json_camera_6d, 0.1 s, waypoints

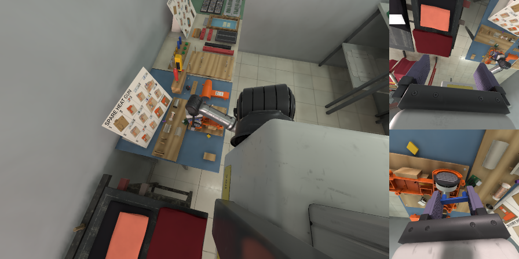R -3 -66 820, 0 36 93, -99 11 -4, 51. L -310 182 132, 0 36 93, 17 -92 36, 94. Base. Head -80 69. Camera 1710, 0 -36 -93
{"right": {"position": [-0.003, -0.066, 0.820], "rotation": [0.119, 0.925, -0.360, -0.993, 0.110, -0.043], "gripper": 0.051}, "left": {"position": [-0.310, 0.182, 0.132], "rotation": [-0.985, -0.162, 0.064, 0.174, -0.917, 0.358], "gripper": 0.094}, "base": [0.000, 0.000, 0.000], "head": [-1.396, 1.199]}

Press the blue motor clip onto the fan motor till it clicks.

{"right": {"position": [0.017, -0.090, 0.835], "rotation": [-0.143, 0.922, -0.359, -0.990, -0.133, 0.052], "gripper": 0.041}, "left": {"position": [-0.310, 0.182, 0.133], "rotation": [-0.985, -0.162, 0.064, 0.174, -0.917, 0.359], "gripper": 0.094}, "base": [0.000, 0.000, 0.000], "head": [-1.378, 1.198]}
